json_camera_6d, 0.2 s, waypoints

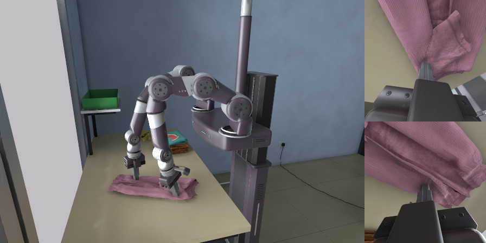R -240 289 1152, 1 95 31, -85 17 -51, 0. L -28 329 1017, 24 88 41, 52 -48 71, 0. Base. Camera 639, 0 -95 -30
{"right": {"position": [-0.240, 0.289, 1.152], "rotation": [0.534, 0.255, -0.806, -0.845, 0.167, -0.508], "gripper": 0.000}, "left": {"position": [-0.028, 0.329, 1.017], "rotation": [-0.820, -0.038, 0.571, 0.517, -0.475, 0.712], "gripper": 0.000}, "base": [0.000, 0.000, 0.000]}

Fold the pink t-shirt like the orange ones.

{"right": {"position": [-0.249, 0.294, 1.143], "rotation": [0.627, 0.239, -0.742, -0.779, 0.177, -0.601], "gripper": 0.000}, "left": {"position": [-0.022, 0.326, 1.032], "rotation": [-0.872, 0.025, 0.489, 0.412, -0.500, 0.761], "gripper": 0.000}, "base": [0.000, 0.000, 0.000]}
